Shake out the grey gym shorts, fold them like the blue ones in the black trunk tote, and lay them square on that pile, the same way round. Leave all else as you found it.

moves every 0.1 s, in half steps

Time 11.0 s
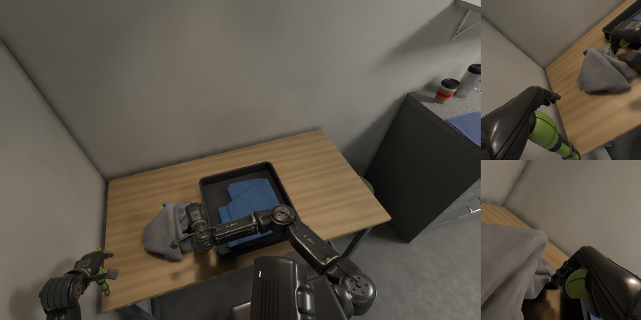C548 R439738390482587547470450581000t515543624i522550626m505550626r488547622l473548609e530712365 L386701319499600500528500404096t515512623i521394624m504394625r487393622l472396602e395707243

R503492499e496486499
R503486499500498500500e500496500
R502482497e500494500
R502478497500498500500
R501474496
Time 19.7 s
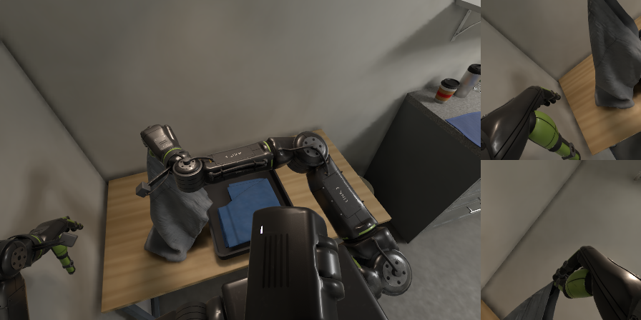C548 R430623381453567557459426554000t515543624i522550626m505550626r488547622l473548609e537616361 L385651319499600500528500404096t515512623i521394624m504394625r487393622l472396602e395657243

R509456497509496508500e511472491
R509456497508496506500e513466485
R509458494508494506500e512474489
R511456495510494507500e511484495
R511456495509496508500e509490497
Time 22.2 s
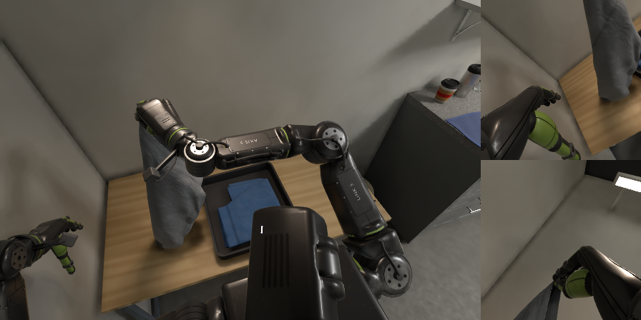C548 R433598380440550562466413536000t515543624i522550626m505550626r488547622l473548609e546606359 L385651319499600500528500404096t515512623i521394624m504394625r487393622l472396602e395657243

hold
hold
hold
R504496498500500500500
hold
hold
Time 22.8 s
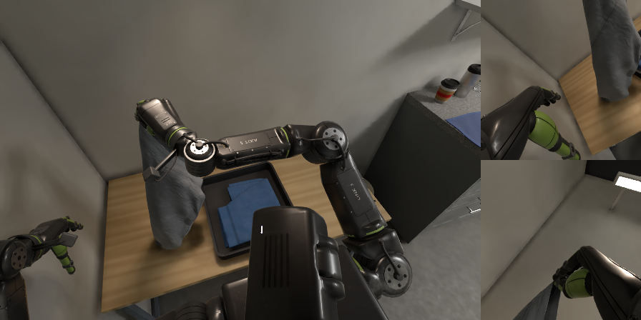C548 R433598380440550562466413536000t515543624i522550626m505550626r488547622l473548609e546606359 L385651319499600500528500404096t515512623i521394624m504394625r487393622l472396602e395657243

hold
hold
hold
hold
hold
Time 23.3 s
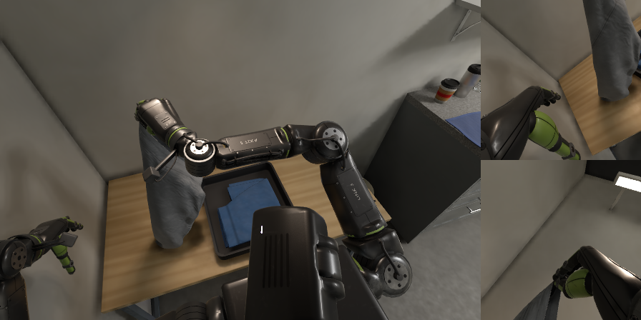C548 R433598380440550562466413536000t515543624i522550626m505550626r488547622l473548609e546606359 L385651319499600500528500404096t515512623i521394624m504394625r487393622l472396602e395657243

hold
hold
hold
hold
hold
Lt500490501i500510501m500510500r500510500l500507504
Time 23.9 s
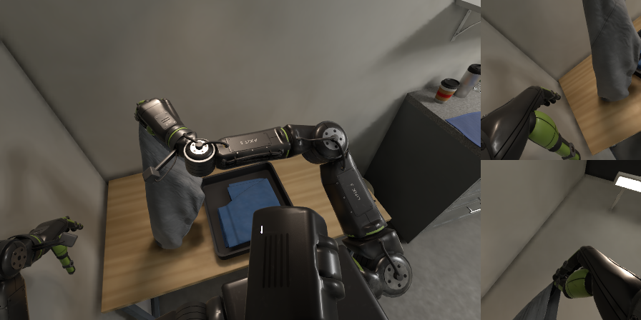C548 R433598380440550562466413536000t515543624i522550626m505550626r488547622l473548609e546606359 L385651319499600500528500404096t515512623i521394624m504394625r487393622l472396602e395657243

R507494497500498500500 L504498501501500498500t500489503i500506502m500503501r500506500l500504502
R507492497500496500500e503494495 L506498502502500497500t500498501i500504501m500503500r500503500
R507488497500494500500e507488493 L506498502502498494500t500496501i500502500m500501500r500503500l500502501
R508484496502492501500 L508498503502498494500t501477501i500512501m500508500r500504500
R511480495502490501500 L508498506503500492500t500498499i500502499m500503499
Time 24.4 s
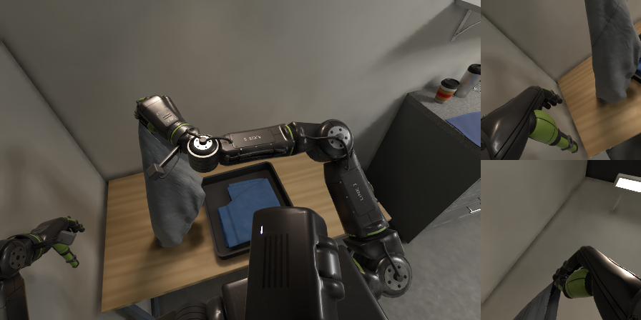C548 R434596379437550559464413534000t515543624i522550626m505550626r488547622l473548609e548605359 L386652320504600502529501404072t516492627i521408627m504403626r488403622l472403606e395657243

R509482497500488500500 L509498508505500489500t500505498i500499499m500503500
R511478498500486500500 L510498510506498487500t499510499i500498500m500501500
R512474496500484500500 L510500510506498487500t500504499i500498500m500501500
R515472496500484500500 L512500511507498486500
R516470494500482500500 L514500512508496484500
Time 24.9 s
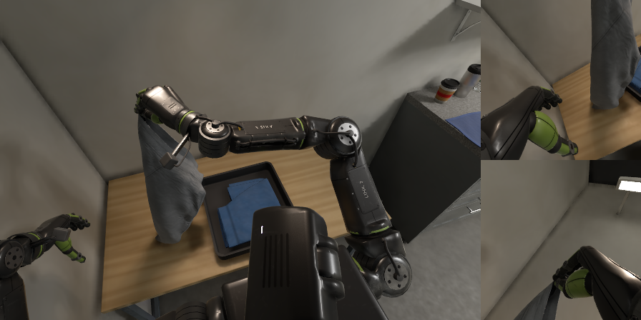C548 R436591379429550550459413529000t515543624i522550626m505550626r488547622l473548609e554605361 L389652324517598508530502405082t515502625i521404626m504405625r488403622l472403606e395658242

R518468495500480500500 L515502513508496481500
R518470495500478500500e523494501 L515502513508498481500
R518470495500478500500e522492500 L514502515508498481500
R518472495500480500500e521494502 L515502513508498481500
R518474495499480502500e520494499 L515502513510498482500
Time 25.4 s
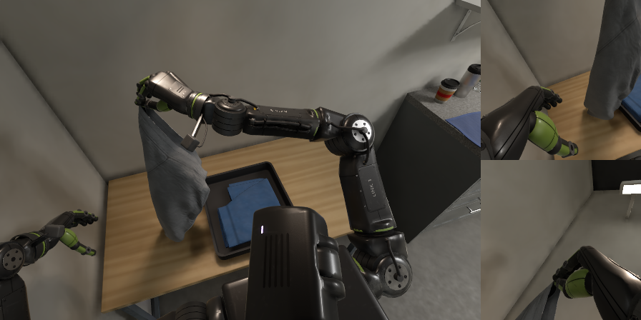C548 R439584377422550537454414521000t515543624i522550626m505550626r488547622l473548609e561603362 L393653328532594514533504406083t515502624i521404626m504405625r488403622l472403606e395659241

R519478496500480500500 L517504511510496482500
R519480496500480500500 L517504511508498481500
R521480495502478501500 L517502511508498481500
R519486494500478500500 L515504510507498483500
R521486495500480500500e516486491 L518504510507496483500
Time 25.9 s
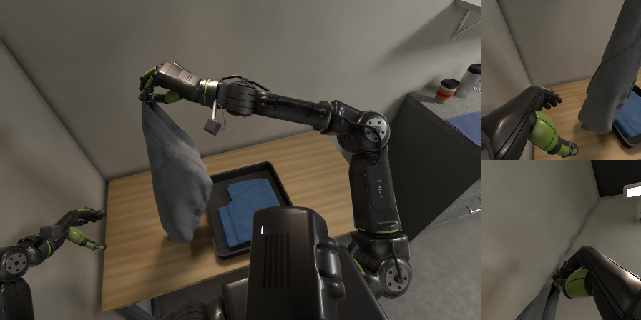C548 R443579376416550519451414511000t515543624i522550626m505550626r488547622l473548609e567600360 L397655332548585523536505407083t515502624i521404626m504405625r488403622l472403606e396662239

R521488495500480500500 L518504510508496481500
R519492496499480502500 L518504510510498482500
R521496497500480500500 L518506510508498481500
R522496496500478500500t507541474 L519504508508498481500
R523494494500478500500 L519504508508496481500
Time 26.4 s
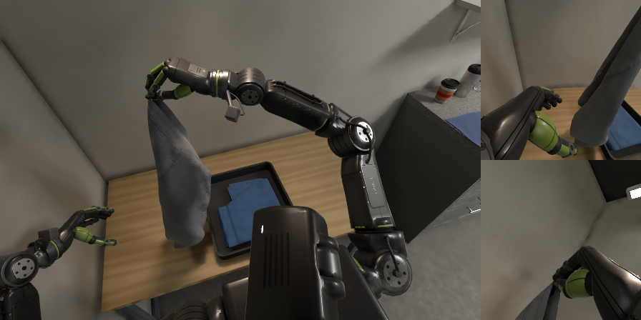C548 R448578375414550503450414503000t515543624i522550626m505550626r488547622l473548609e567612369 L402656335562573530539505408083t515502624i521404626m504405625r488403622l472403606e398665237

R523494491502478501500 L519504508510496482500e508508488
R526492491502480501500 L520506506510498482500
R524494492500480500500 L520506506508498481500
R525494495500478500500 L522504507508496481500
R525496495500478500500 L520506509507496483500
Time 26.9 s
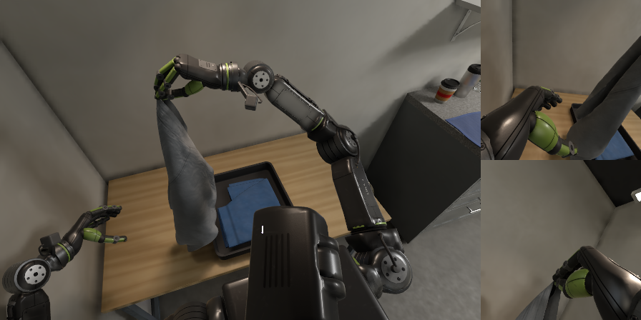C548 R453577373415550486450414492000t515543624i522550626m505550626r488547622l473548609e562623373 L407658338572559537543505410083t515502624i521404626m504405625r488403622l472403606e401669234

R526496494500480500500 L520508509507498483500
R526494494500480500500 L519508508508498481500
R529494493500478500500 L520506506508496481500
R529496493499478502500 L522506507510496482500
R528496495500480500500 L522508507510498482500e510512490
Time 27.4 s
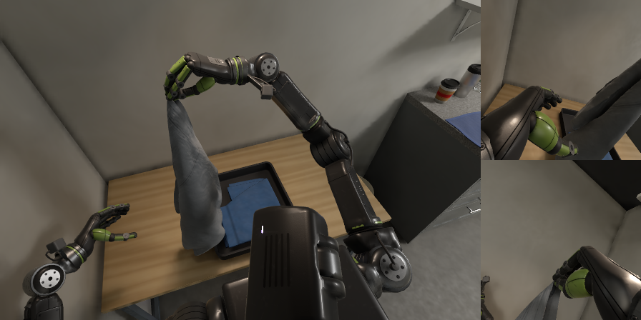C548 R460577371419550470453413483000t515543624i522550626m505550626r488547622l473548609e558628374 L412660341580542543545505411083t515502624i521404626m504405625r488403622l472403606e403673231

R528496495500480500500 L522510507508498481500e510510490
R529496493500480500500 L523510506508496481500
R529496493500480500500 L523508506508496481500
R530496491500478500500 L524508507508498481500
R532496493500478500500 L524508507507498483500
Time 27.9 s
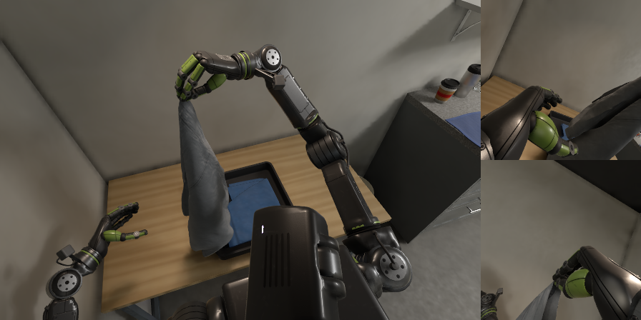C548 R467576370426550455457413474000t515543624i522550626m505550626r488547622l473548609e555628374 L418663344585524547548503412083t515502624i521404626m504405625r488403622l472403606e406677229

R531496494500480500500 L523508506507498483500
R529496493500480500500 L521508505507496483500
R529496493500482500500 L521508505508496484500
R527496492502484501500 L521508505507498486500
R524498492500486500500 L519506504506498487500e507514500
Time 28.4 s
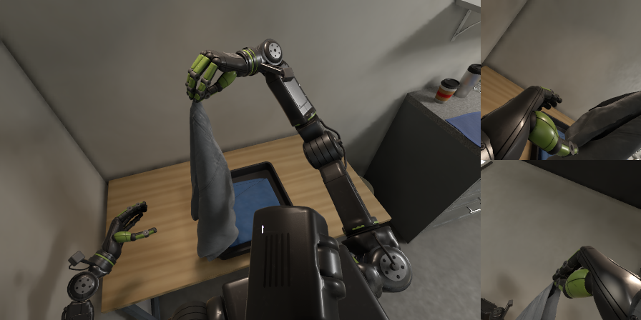C548 R474576368433550445462413468000t514543624i522550625m505550626r488547622l473548609e552627373 L423665346586510550550501414083t515502624i521404626m504405625r488403622l472403606e409683228

R521498495500488500500 L515504503505498489500e506508499
R519496496500488500500 L513504502504498491500e506510499
R515496496500490500500 L512502501502500494500
R512498496500494500500 L510502500502500497500
R511498495500496500500 L507500500502500497500
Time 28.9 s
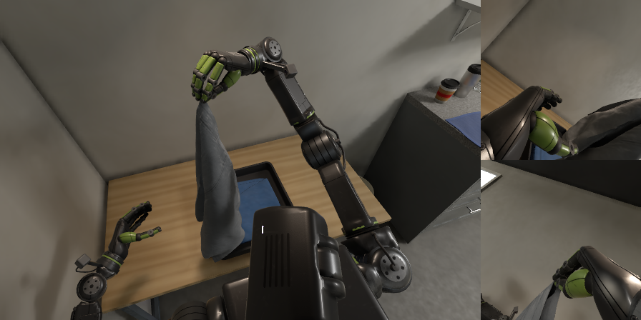C548 R478576368439550438465413465000t514543624i522550625m505550626r488547622l473548609e551626371 L425666347586501551551500414083t515502624i521404626m504405625r488403622l472403606e411685228

L506500499
R507498497500498500500
hold
hold
hold
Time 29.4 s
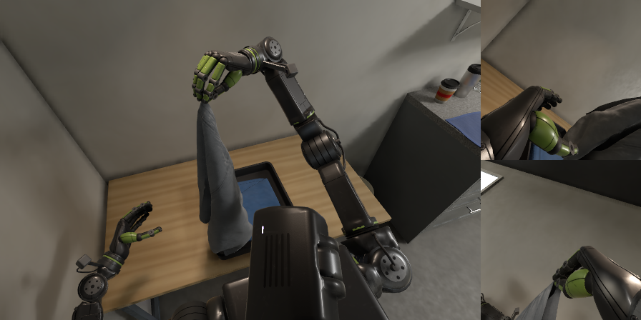C548 R478576367440550438465413464000t514543624i522550625m505550626r488547622l473548609e551625371 L426667347586500551551500414083t515502624i521404626m504405625r488403622l472403606e411686228

hold
L506496499
L507494497
hold
hold
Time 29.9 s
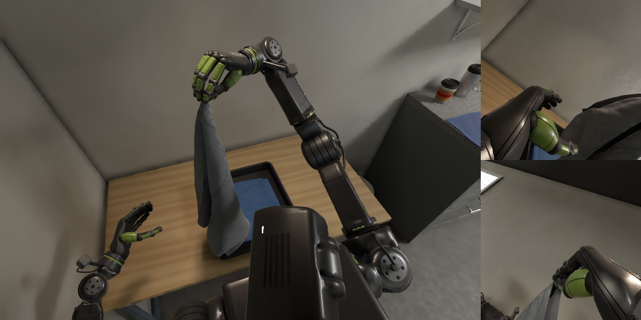C548 R478576367440550438465413464000t514543624i522550625m505550626r488547622l473548609e551625371 L426666347586500551551500414083t515502624i521404626m504405625r488403622l472403606e411685228

hold
hold
hold
hold
R504496498
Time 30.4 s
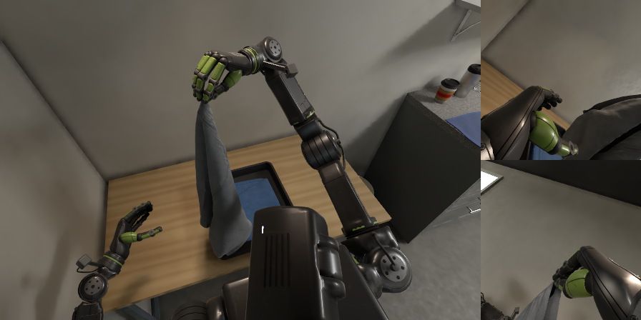C548 R478576367440550438465413464000t514543624i522550625m505550626r488547622l473548609e551625371 L426666347586500551551500414083t515502624i521404626m504405625r488403622l472403606e411685228

hold
hold
hold
hold
hold
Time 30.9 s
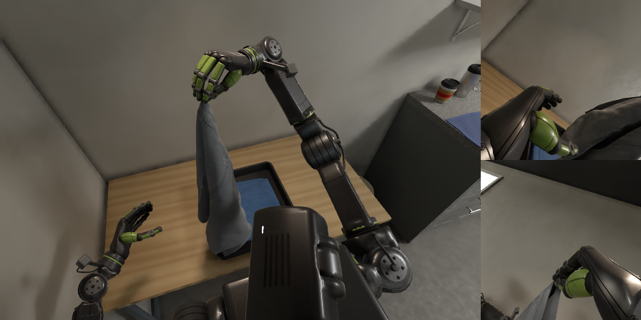C548 R478576367440550438465413464000t514543624i522550625m505550626r488547622l473548609e550625371 L426666347586500551551500414083t515502624i521404626m504405625r488403622l472403606e411685228

hold
hold
hold
hold
hold
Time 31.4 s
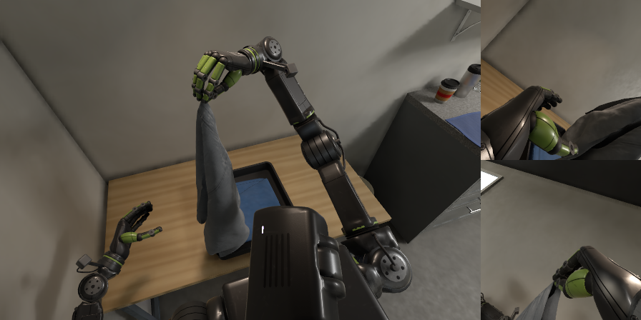C548 R478576367440550438465413464000t514543624i522550625m505550626r488547622l473548609e550625371 L426666347586500551551500414083t515502624i521404626m504405625r488403622l472403606e411685228

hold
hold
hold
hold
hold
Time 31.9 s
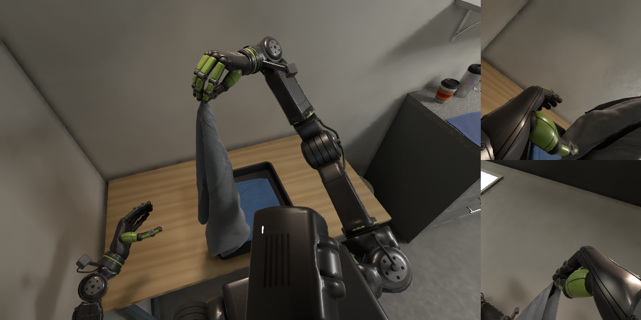C548 R478576367440550438465413464000t514543624i522550625m505550626r488547622l473548609e550625371 L426666347586500551551500414083t515502624i521404626m504405625r488403622l472403606e411685228

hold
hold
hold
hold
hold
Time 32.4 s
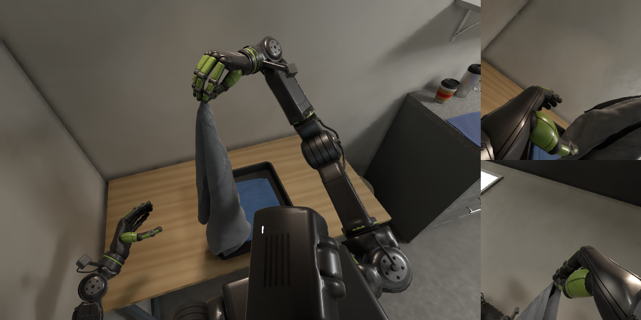C548 R478576367440550438465413464000t514543624i522550625m505550626r488547622l473548609e550625371 L426666347586500551551500414083t515502624i521404626m504405625r488403622l472403606e411685228

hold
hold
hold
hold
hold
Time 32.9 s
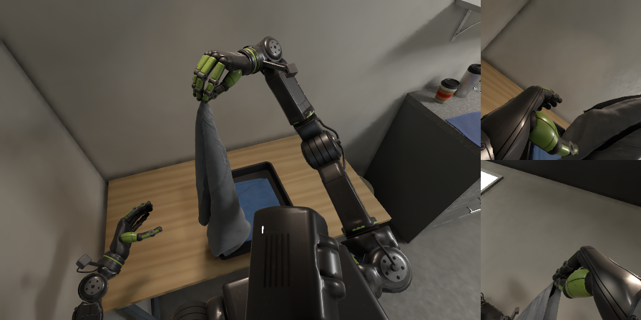C548 R478576367440550438465413464000t514543624i522550625m505550626r488547622l473548609e550625371 L426666347586500551551500414083t515502624i521404626m504405625r488403622l472403606e411685228

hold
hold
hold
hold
L502496501t500490500i500509500m500511500r500511500l500509503
L500496507500502500500t500488500i500510500m500512500r500512500l500511503
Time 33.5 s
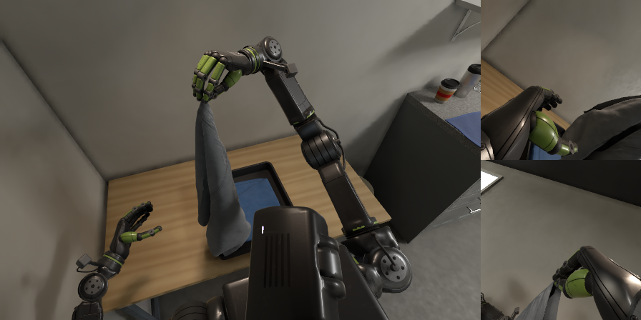C548 R478576367440550438465413464000t514543624i522550625m505550626r488547622l473548609e550625371 L426666347586500551551500414073t515497625i521409626m504410625r488409622l472409609e411685228

L499496516501506498500t500489500i500510500m500510500r500511500l500508502
L498494525501510498500t500497500i500503500m500504500l500502500
L496492534500514500500t500498500i500503500l500498499
L495492540500516500500t500494500m500502500l499498498
L497492544500516500500t500499500i500502500m500501500l499496498e472502563
